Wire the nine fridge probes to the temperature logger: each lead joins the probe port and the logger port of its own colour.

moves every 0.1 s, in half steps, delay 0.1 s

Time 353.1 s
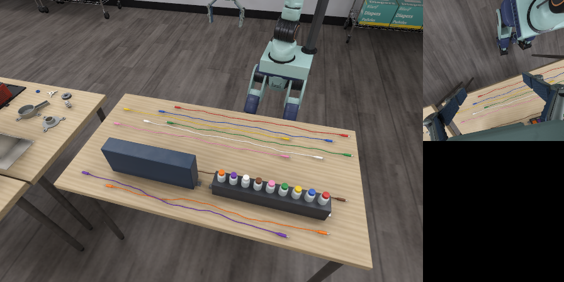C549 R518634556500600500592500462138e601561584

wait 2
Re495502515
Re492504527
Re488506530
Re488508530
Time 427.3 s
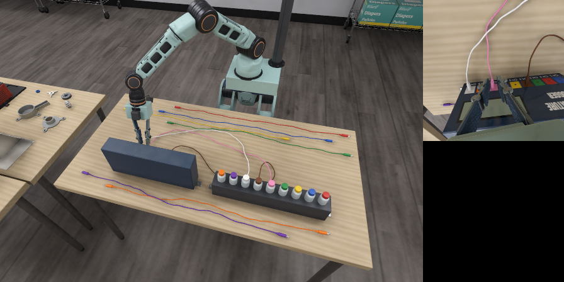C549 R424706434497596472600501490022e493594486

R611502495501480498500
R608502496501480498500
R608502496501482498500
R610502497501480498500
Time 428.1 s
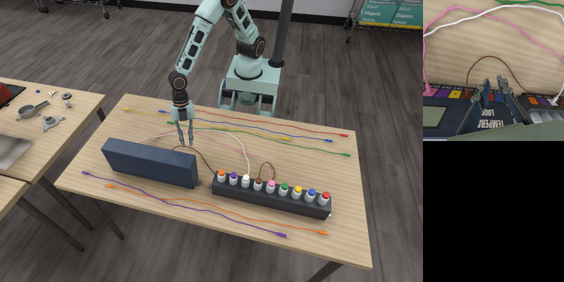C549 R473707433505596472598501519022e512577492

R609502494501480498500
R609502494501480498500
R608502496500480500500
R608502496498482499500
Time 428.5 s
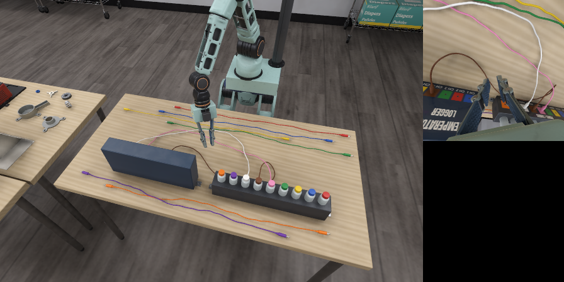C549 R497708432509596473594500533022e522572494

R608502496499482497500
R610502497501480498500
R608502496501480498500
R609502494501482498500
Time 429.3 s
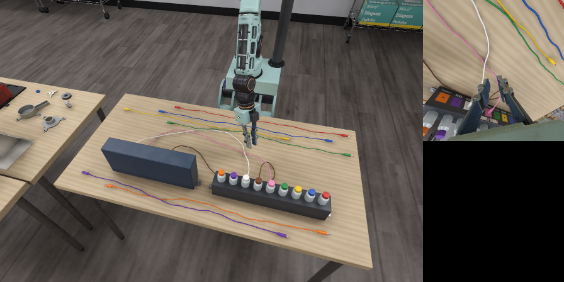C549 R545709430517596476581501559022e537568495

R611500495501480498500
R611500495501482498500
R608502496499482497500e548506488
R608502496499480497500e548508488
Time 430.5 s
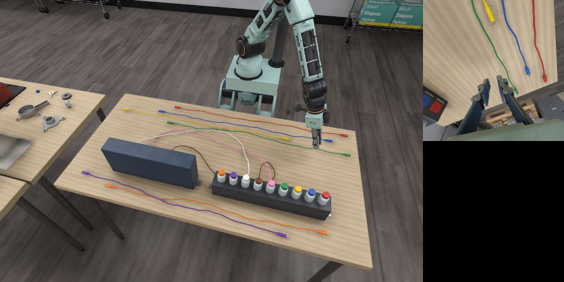C549 R617710427526595486549500587022e568575487

R610502497499480497500
R606502498499480497500
R595502497499482497500
R576500497499484497500e538526491
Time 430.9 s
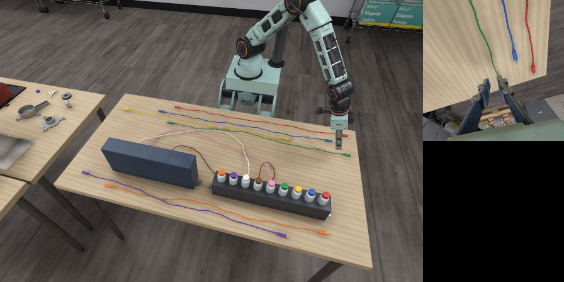C549 R640710427528595489535500594022e580581484

R558500497501488498500
R538500499501492498500
R515500500
R503498499498500499500
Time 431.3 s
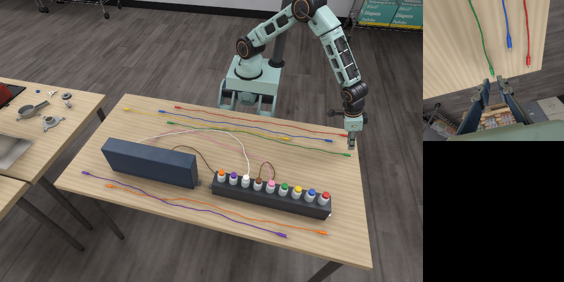C549 R651710426529595492527499596022e587586482

hold
R500500500
hold
hold
R501538498
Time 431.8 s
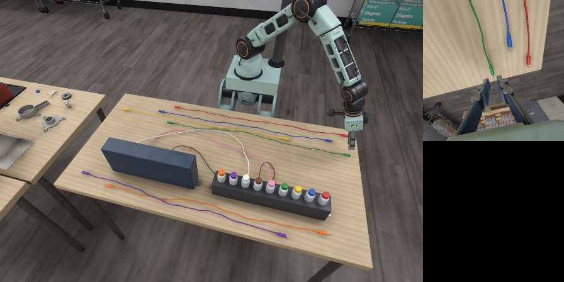C549 R651710426529595491528500596022e587586483

R501572496
R501572496
R501546498
R500526500
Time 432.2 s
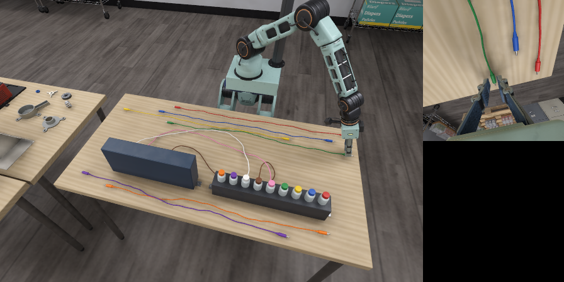C549 R651722426529595491528500596021e589592477

R500520500500502500500
hold
hold
hold
hold
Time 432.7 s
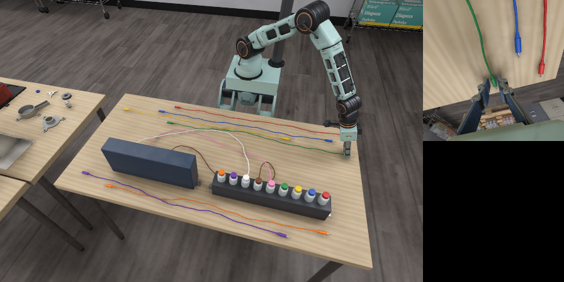C549 R651725426530595491528500596022e590594476

hold
R500506500500500500490
R500506500500500500490
R500506500500500500480
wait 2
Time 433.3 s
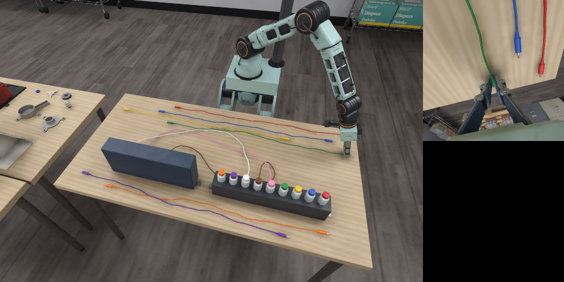C549 R651725426530595491528500596011e590595476

hold
R498494499500502500500
R498476499500508500500
R496450499500516500500
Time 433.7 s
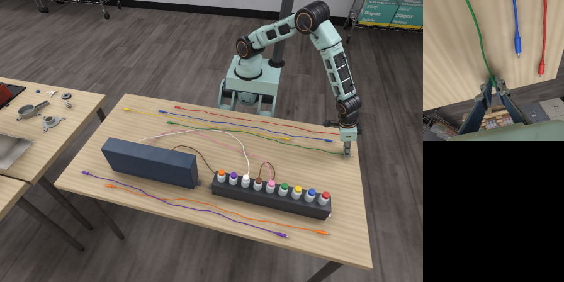C549 R651725426530595491529500596010e590594476

R489430496499526502500
R468430488499534502500
R443444480502538501500
R425464472502538501500
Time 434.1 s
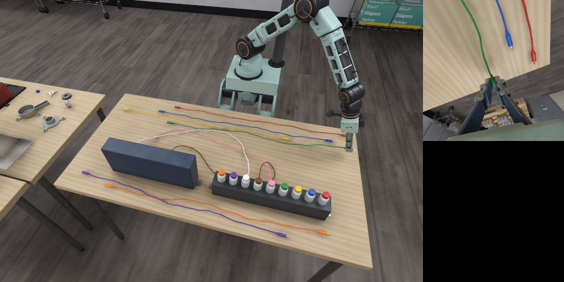C549 R648712425527595485546500589010e589586485

R417482470502538501500
R415494469501538503500
R412498468499540502500
R413500470499538502500e495492509
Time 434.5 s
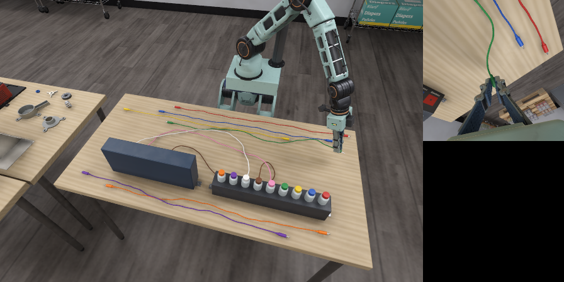C549 R630707418522595479570500572010e584580489

R411498470501538503500
R413498470502538501500
R412500468500540500500
R413500468499538502500
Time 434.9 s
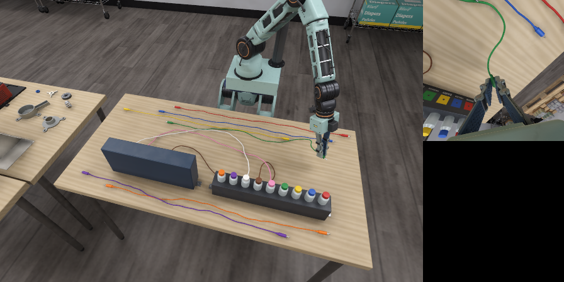C549 R611707412515596475588499548010e581578489

R413500470501538503500
R411500470501540503500
R412502468500540500500
R417508463500538500500
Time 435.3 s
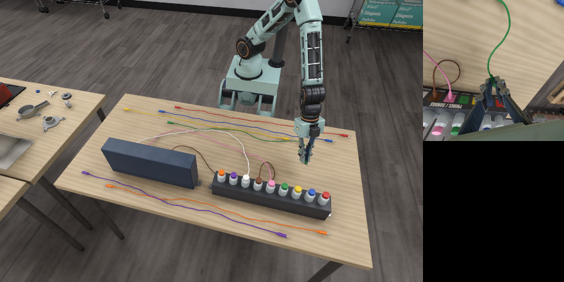C549 R592706405506596472598500520010e580579488

R421516458500538500500
R433524454502538501500
R451534449499536502500e528548458
R470536455499530502500e531550462
